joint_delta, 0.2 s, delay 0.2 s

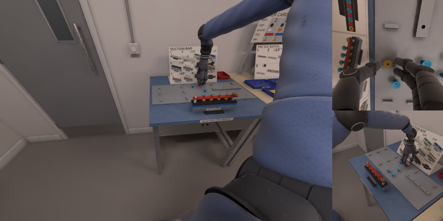R joints -35 137 8 83 -58 40 -44, 765 -697 35, 0 -1 -100, -93 38 0, 31, tips 0 -28 177, 15 26 178, -15 26 178. Torso joints 460. Base. Camera 131 -47 429, 69 -36 -63, -47 -88 0

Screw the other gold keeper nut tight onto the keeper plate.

R495495502505507491506500t500500500i500500500m500500500 B500500500
